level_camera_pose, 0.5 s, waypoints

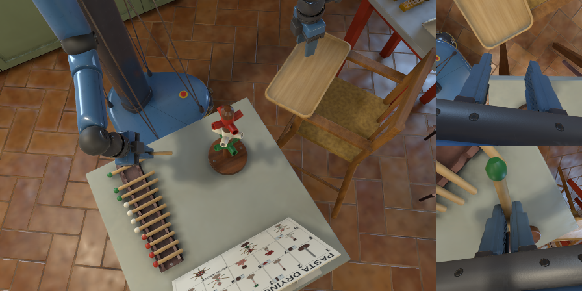R -246 970 370, 39 90 18, -2 -19 98, 10. L 234 806 643, 13 99 1, 33 -3 -94, 44. Base. Camera 1859, -3 93 38, 100 3 0
R438743342539590518498481598010 L559702411513599501533497406044 B500500500

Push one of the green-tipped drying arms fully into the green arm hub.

R458734357550584522544454577007
